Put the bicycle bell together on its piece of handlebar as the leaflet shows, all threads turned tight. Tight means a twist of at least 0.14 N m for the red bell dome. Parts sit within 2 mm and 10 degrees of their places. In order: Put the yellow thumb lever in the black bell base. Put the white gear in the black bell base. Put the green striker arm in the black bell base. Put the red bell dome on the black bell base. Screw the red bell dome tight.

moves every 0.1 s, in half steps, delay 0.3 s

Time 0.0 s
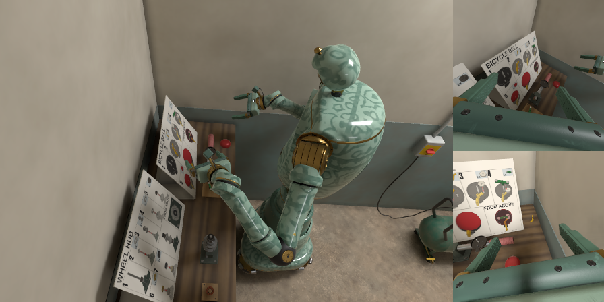C550 R528742525412544516508481598110e639752532 L496707414462545581591499543110e564726337

hold
B501503504
B502511513
B503521525
B504531537
B505539547
L500500496 B506546554
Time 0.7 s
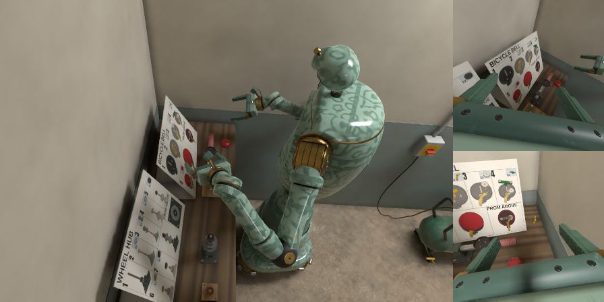C550 R523743519411544513505481598110e633752529 L495707406459545579589500546110e566726331

B506550559
B506552562
B506551561
B506547557
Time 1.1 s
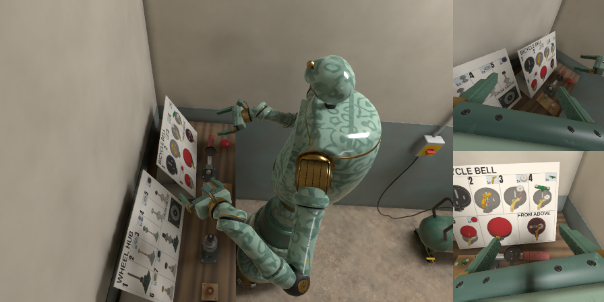C550 R504743487410544499490481598110e611752514 L493707371448545572581499559110e575726308

B506542550
B505534541
B504526530
B502515517
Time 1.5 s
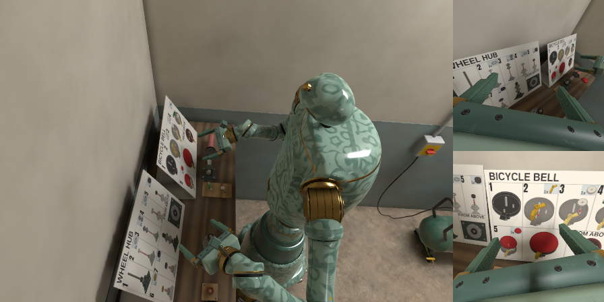C550 R489743449412544484474480594110e590752494 L497707333437545563570499571110e589726286

hold
hold
hold
hold
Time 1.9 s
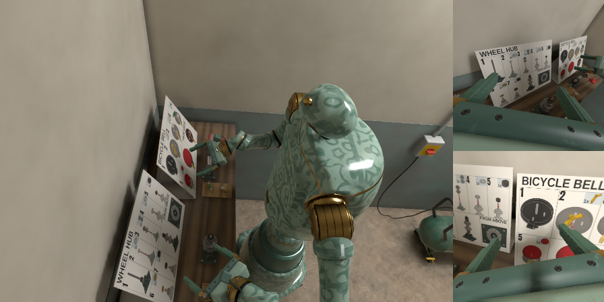C550 R485742435413544479468480593110e584752486 L501707320433545559566499575110e594726278

hold
hold
hold
hold
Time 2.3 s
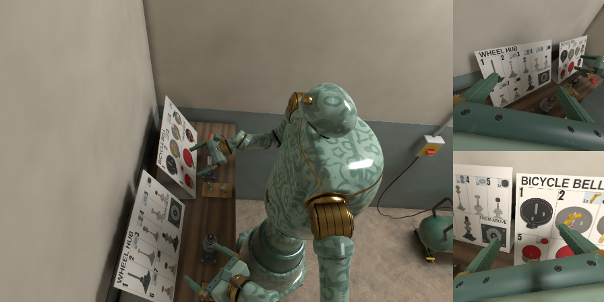C550 R485743435413544479468481593110e584752486 L500707320433545559566499575110e594726278

hold
R508510534498510498460
R516520571494520494460
R522528601492528494460e564488530
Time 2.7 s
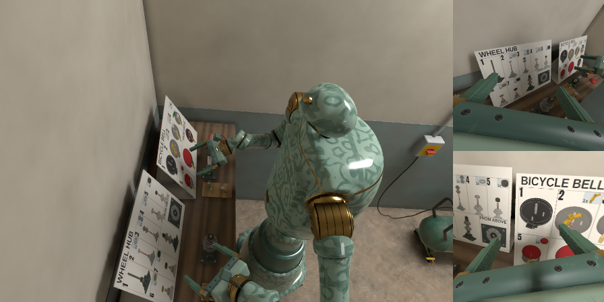C550 R485743436413544479468481593110e584752487 L500707320433545559566499575110e594726278

R523532617492534494460e571486524
R521536623492536494460e569486518
R519536623490536495482e559486515
R517538631492536494500e553480523
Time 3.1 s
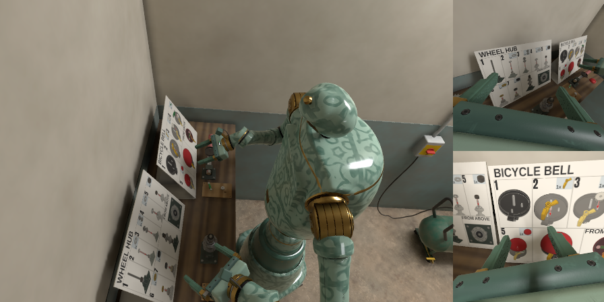C550 R490749458412547495488488599030e596750492 L501707321433545559566499575110e594726278

R514540641492532494500e546472533
R507542650494528496500e534466542
R501544654494524496500e523464549
R492542649496522496500e505468546
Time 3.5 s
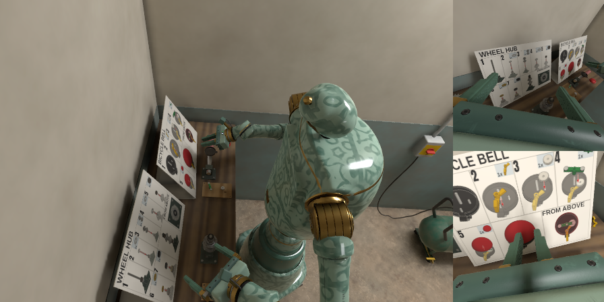C550 R493756482414550511509494599022e607745498 L500707320433545559566499575110e594726278

R486540643496522496500e490476537
R477540629496522496500e473486526
R471544616496520498500e461496518
R461550594498516498500e451502513
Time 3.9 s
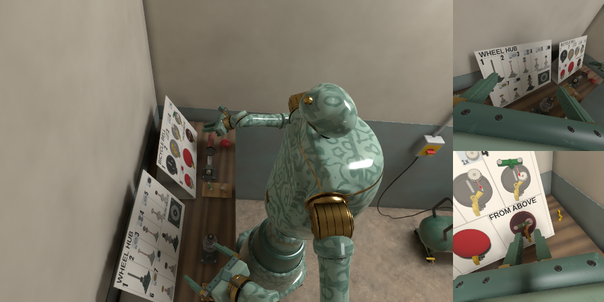C550 R492765513418553522524498597022e609738508 L501707320433545559566499575110e594726278

R456552569e444504509
R458544544500504500500
R467536526
R477524511
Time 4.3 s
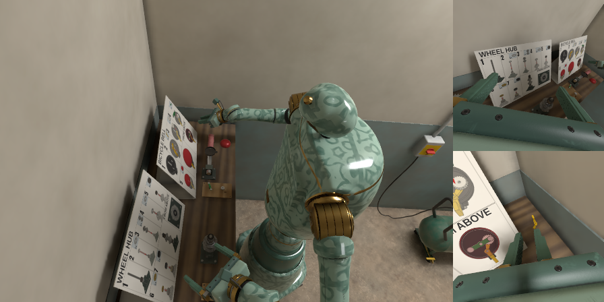C550 R484775534421554529535500594022e599737512 L500707320433545559566499575110e594726278

R484516505
hold
R498502500
hold
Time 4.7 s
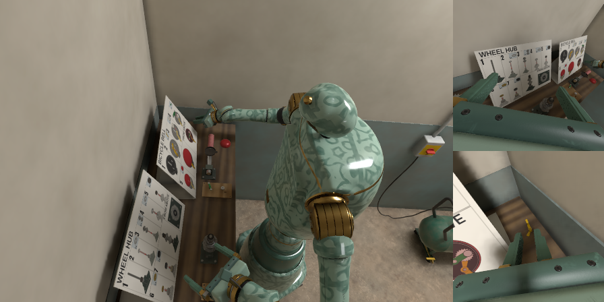C550 R479781538421554530535500594022e593738511 L500707320433545559566499575110e594726278

hold
R484514505
R467530512
R461538514
R465534512
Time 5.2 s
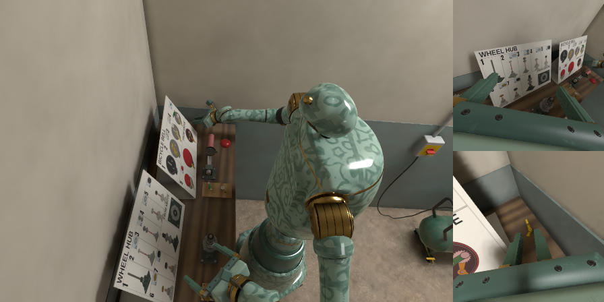C550 R477782538421554530535500594022e591738511 L501707320433545559566499575110e594726278

R471528512
R476522509
R484514507
R490510505
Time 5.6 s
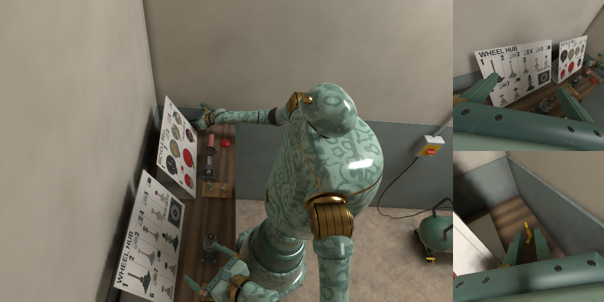C550 R469789541421554530535500594022e581739510 L500707320433545559566499575110e594726278

hold
hold
hold
hold
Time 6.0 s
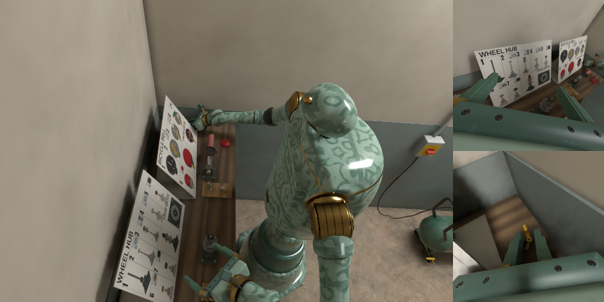C550 R467792542421554530535500594022e577739509 L500707320433545559566499575110e594726278

R500500500
R498502500500500498478
hold
hold
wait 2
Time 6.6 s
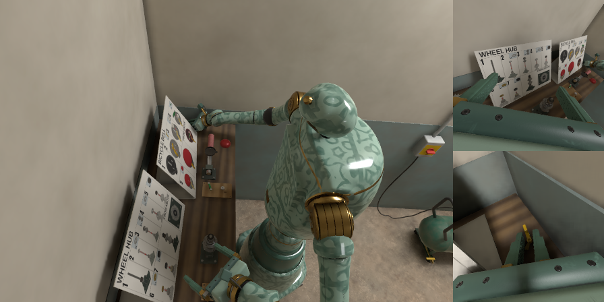C550 R467792542422555530535500594008e576738509 L500707320433545559566499575110e594726278

Re501492510
Re499480524
Re496472530
R502500500e494470530
Re492470529
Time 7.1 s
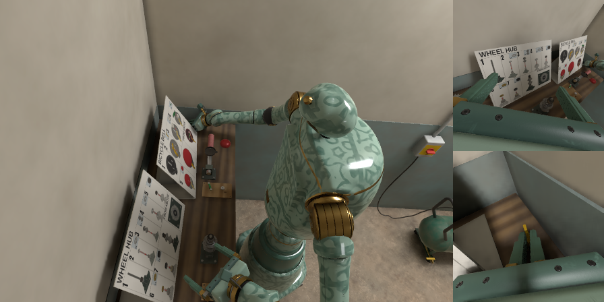C550 R467792542422555530535500594008e576737511 L500707320433545559566499575110e594726278

R508494498e502472528
R520482493
R531464488
R543448486498500500500
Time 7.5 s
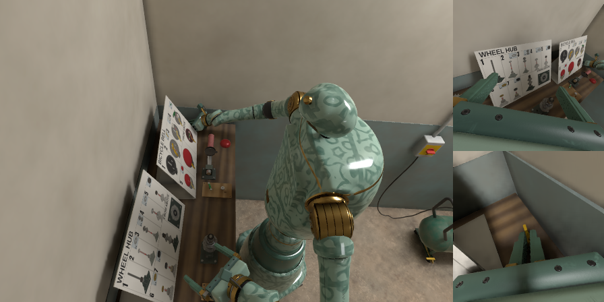C550 R467792542422555530535500594008e576731517 L500707320433545559566499575110e594726278

R549436481
R553432477
R559436473500504498500
R566448466500516498500e559484509
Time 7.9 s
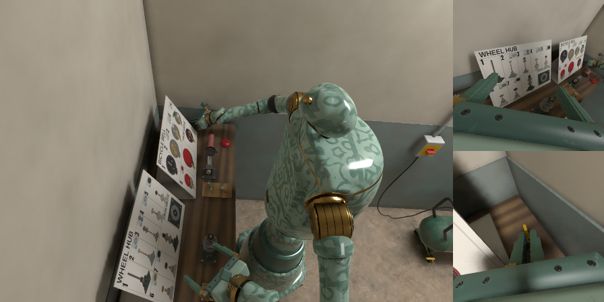C550 R474783539422555530535500594008e586724524 L500707320433545559566499575110e594726278

R574464456498530496500e557524481
R583480447498544494500e553566447
R589492439498554494500
R588502435500558498500
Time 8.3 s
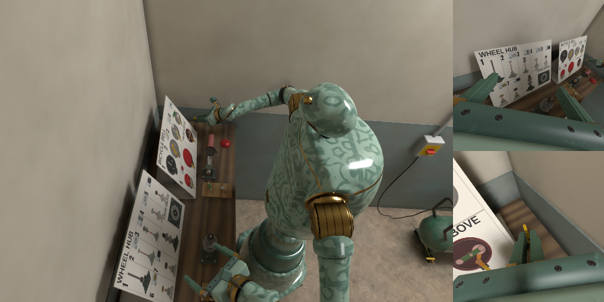C550 R487771533425556535542500591008e598721527 L500707321433545559566499575110e594726278

R584508431502558498500
R580518425502556498500
R572528420502554500500
R565540416504552500500
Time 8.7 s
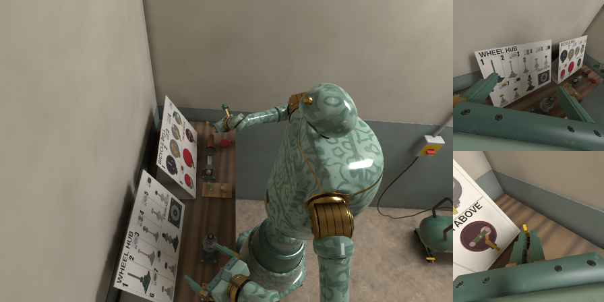C550 R506770519444558558572501569008e606741506 L501707321433545559566499575110e594726278

R563548412504552498500
R559550411504550500500
R547546419504542500500
R531538444504526500500
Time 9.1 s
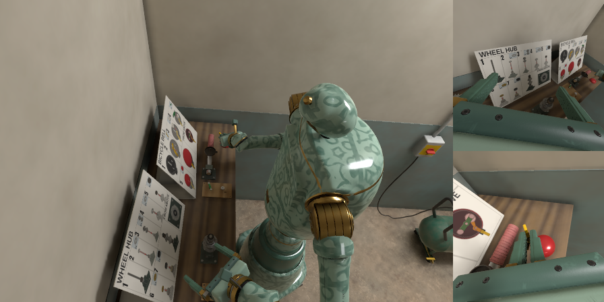C550 R520777503469557576593500537008e607754475 L500707320433545559566499575110e594726278

R516534471502514500500
R507532490
R502528498
R500524500
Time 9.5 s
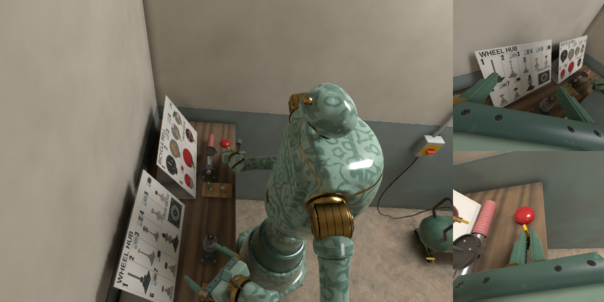C550 R529786488489554583599500513008e606755457 L500707320433545559566499575110e594726278

R500518500
hold
hold
R500500500500500500514
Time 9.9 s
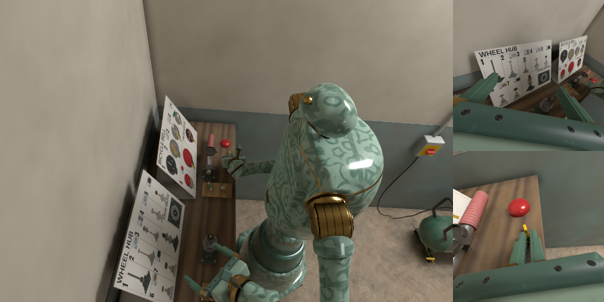C550 R529792488491555583599500512008e605755457 L500707320433545559566499575110e594726278

R500498500
R500496500
hold
R502492500
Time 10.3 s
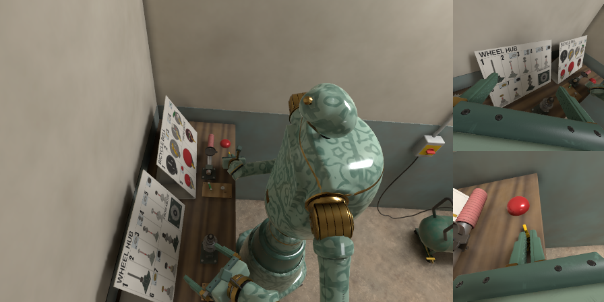C550 R529792488491554583599500512022e605755457 L500707320433545559566499575110e594726278

R500486500
R500480500
R500478500
hold
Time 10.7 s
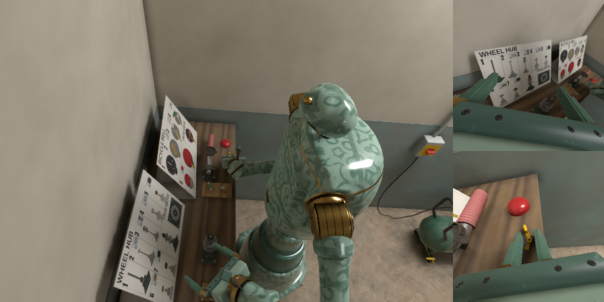C550 R530791488490554583599500512022e605755457 L500707320433545559566499575110e594726278

R500494502
R500498502
hold
L500498500
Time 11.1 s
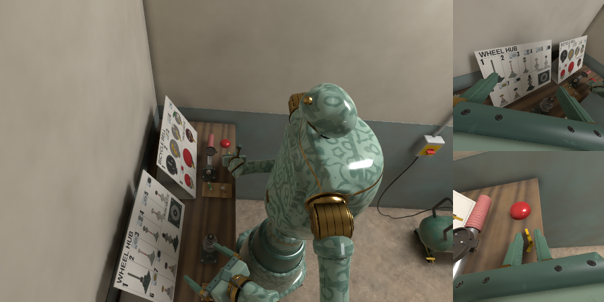C550 R530787487491555583599500512022e606755456 L500707320433545559566499575110e594726278

R500490500e498490502 L502488500e508480494
R500474500e500474502 L502472500e513456487
R500456500e500462500 L502456500e513438485
R502448500e500458498 L502448500e509434483
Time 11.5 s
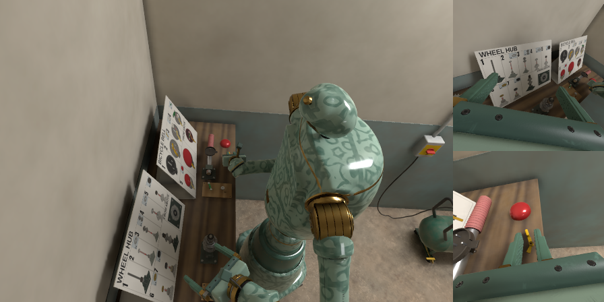C550 R529787488491554583599499511022e606754457 L500706320433545559566499575110e595725278

R500448500e500458498 L500448500e505438486
R500456500e500458498 L500456500e506444492
R500458500e500458500 L500458500e508446494
R500462500e500458500 L500460502e508448494
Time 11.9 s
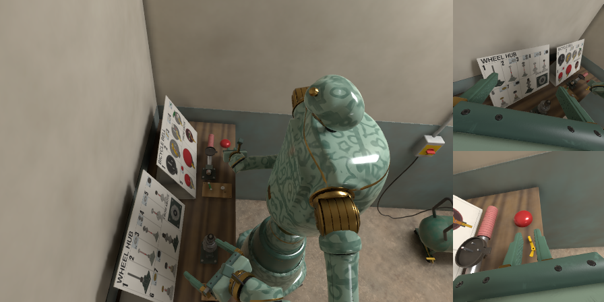C550 R529776488491554583599500511022e606746456 L501696320433545559566499575110e596711274

R500472500e500458502 L500472502e510454497
Le510472499
L500498500
hold
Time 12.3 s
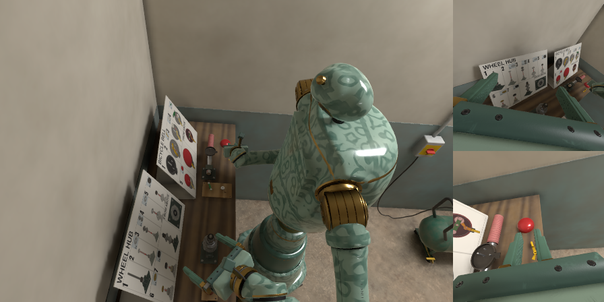C550 R529769488491554583599500511022e606737456 L501688321433545559566499575110e598700273

R500496500
L500498500
hold
Re497502514
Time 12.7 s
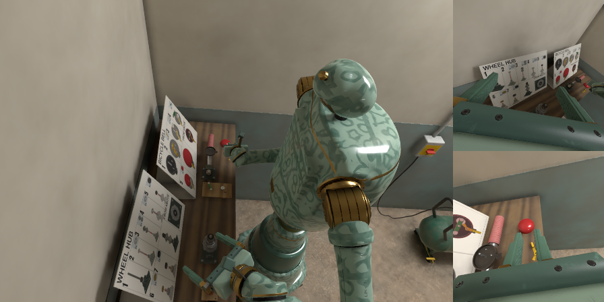C550 R529768488491554583599500512022e605736456 L501688320433545559566499575110e599699273

Re493502526
R500502502496504504500e493502522
R500506504485514515500
R500510506474526528500
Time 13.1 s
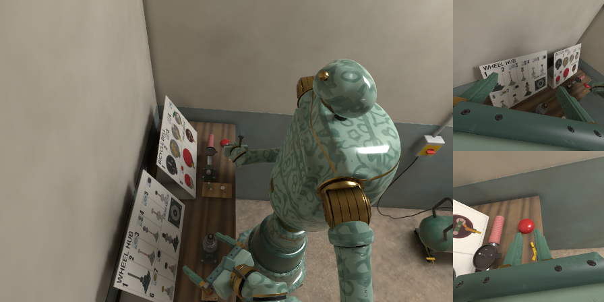C550 R529768487490554583599500512022e605737459 L501688320433545559566499575110e599699273

R498514506464538536500
R498516508460546538500e493500482
R498516508460550538500e486502499
R498514508460554534500e484502507
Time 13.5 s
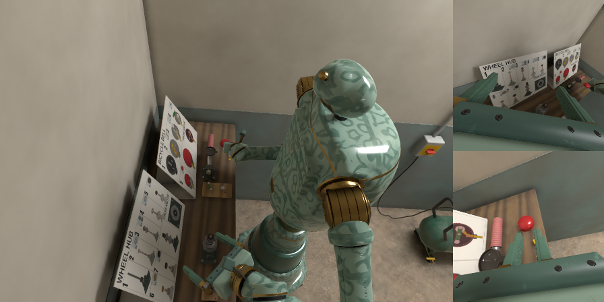C550 R529771489494566575598518493022e605737457 L501688320433545559566499575110e599699273

R498514508460556530500e480502505
R498514506462560528500e476502503
R498512506463562524500e474504501
R498512506463562520500e470502500
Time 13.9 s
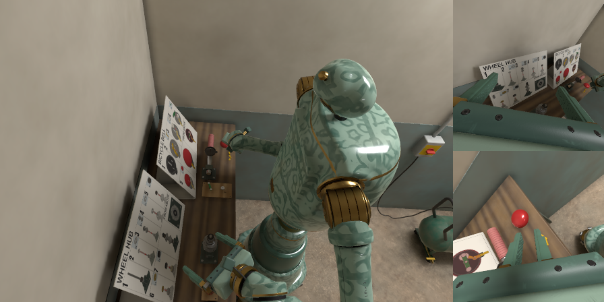C550 R529775491500586551576533444022e601737457 L501688320433545559566499575110e599699273

R498512506465564516500e466502498
R498510506465566510500e460502500
R498510506466568506500e456500500
R496510506468568502500e454498503
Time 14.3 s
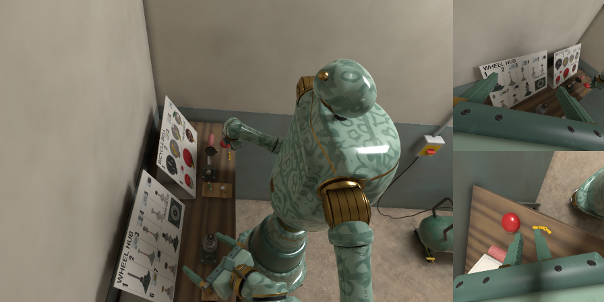C550 R529777492505597525536522409022e595737457 L501688320433545559566499575110e599699273

R498510506468568498500e448496497
R498508508470568494500e442494495
R498508506469568490500e433490492
R498508506471568486500e423484486
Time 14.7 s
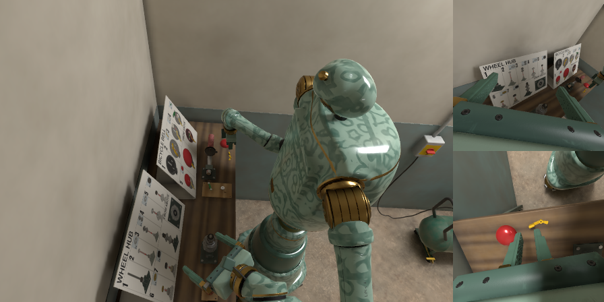C550 R528779493509600502494502400022e586737457 L501688320433545559566499575110e599699273

R498506508473566480500e405474481
R498506506473566476500
R498506506472564472500e394456502
R498506508474562467500e399450518
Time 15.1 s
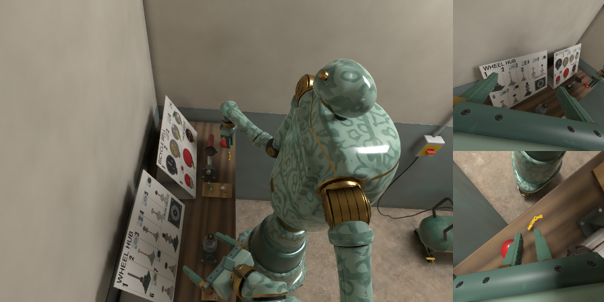C550 R528781494513596474446485417022e569734455 L501688320433545559566499575110e599699273

R498504508476556463500e410448533
R498502506480548465500e430454542
R498500506484534473500
R500500506491522480500e474478528
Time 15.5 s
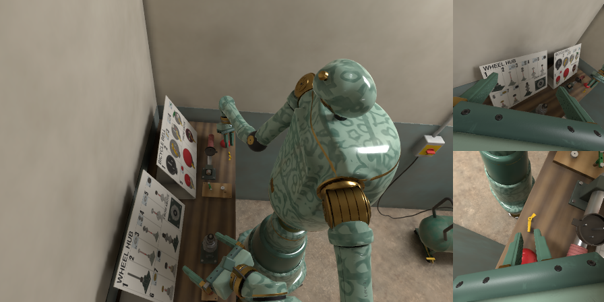C550 R527783495516584449413488453022e548724458 L500688320433545559566499575110e599699273

R502500504495514488500
R500498502498508494500
hold
hold
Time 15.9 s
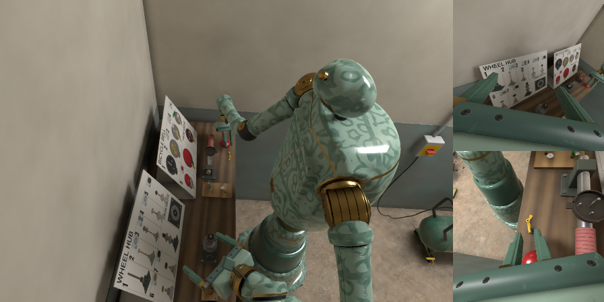C550 R527783495517577438404499472022e541719465 L501688320433545559566499575110e599699273

hold
R505520488e508506494
R509538475502498498500e515512487
R509540473
R507534480
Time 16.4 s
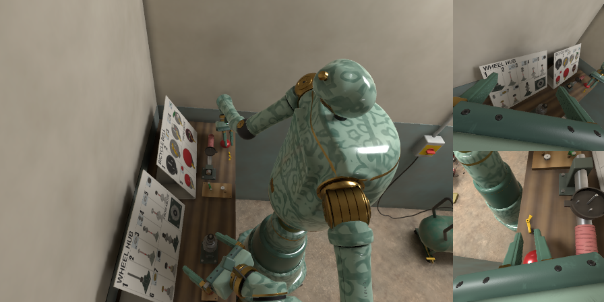C550 R527783496517576438404499473022e542719465 L500688320433545559566499575110e599699273

R505524486
R503516490
hold
hold
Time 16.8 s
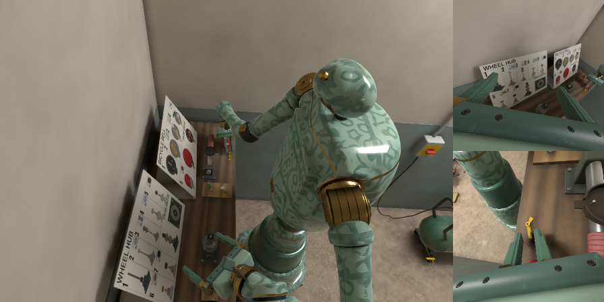C550 R529791491519577438404501472022e545722463 L500688320433545559566499575110e599699273

hold
hold
R500500500500500500478
hold
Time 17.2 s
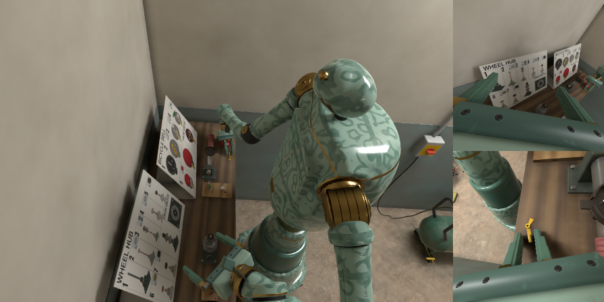C550 R529793490518577439404501472022e546722463 L500688320433545559566499575110e599699273

hold
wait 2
Re516512501
Re530522504
Re537524508
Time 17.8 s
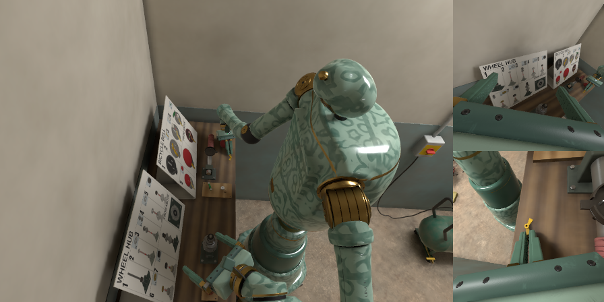C550 R529793490518577438404501472005e546722463 L500688320433545559566499575110e599699273

R500500500e537522512
Re539522514
Re539520516
Re541518520
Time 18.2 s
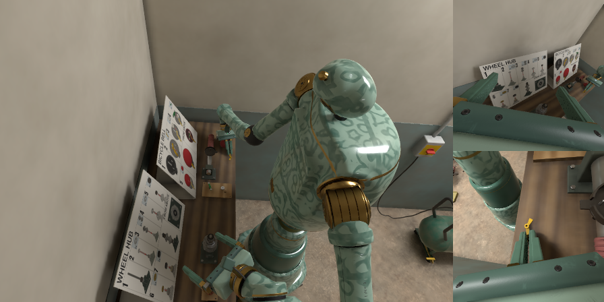C550 R529793490519577439404501472005e553727464 L501688320433545559566499575110e599699273

Re546518525
R500498500498500502500e548518531
Re552516539
Re555510549
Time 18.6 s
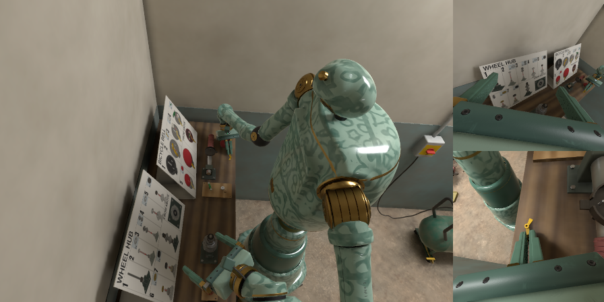C550 R529793490519577439404501472005e561731468 L500688320433545559566499575110e599699273

Re555504557
R500500498e554498563
Re548492565
R500498500e540484570
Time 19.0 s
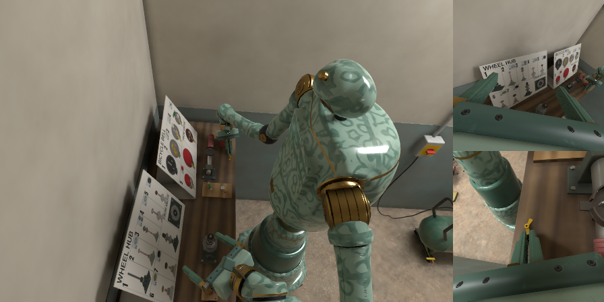C550 R529792490519577439404501471005e572733478 L500688320433545559566499575110e599699273

R500498500e534478570
Re526474571
Re518468571
R500496502498500502500e512464567
